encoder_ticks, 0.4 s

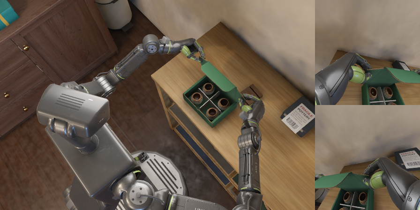R joints 81 54 -102 97 44 -8 111, 582 -126 167, 13 85 -51, 99 -16 -1, 0, tips 15 38 124, 24 51 125, 6 53 125, -10 40 65, -21 39 59. L joints 24 20 -8 100 50 -59 47, 577 122 165, 17 -84 -51, -98 -21 1, 0, tips 15 -39 124, 24 -51 125, 7 -53 125, -10 -40 64, -21 -39 58. Torso joints 449. Base. Camera 129 -442 1450, 13 37 -92, 78 -61 -14
2967,2661,891,3153,2546,1958,3310,0,15,38,124,24,51,125,6,53,125,-10,40,65,-21,39,59,2320,2272,1954,3190,2621,1374,2581,0,15,-39,124,24,-51,125,7,-53,125,-10,-40,64,-21,-39,58,449,0,0,2048

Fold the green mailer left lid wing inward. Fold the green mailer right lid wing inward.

2717,2663,1198,3271,2290,1686,3483,0,16,50,120,22,45,123,5,45,121,-10,40,61,-20,39,55,2254,2200,1962,3295,2375,1368,2752,0,17,-51,120,22,-46,123,6,-44,121,-10,-40,59,-21,-40,55,449,0,0,2048
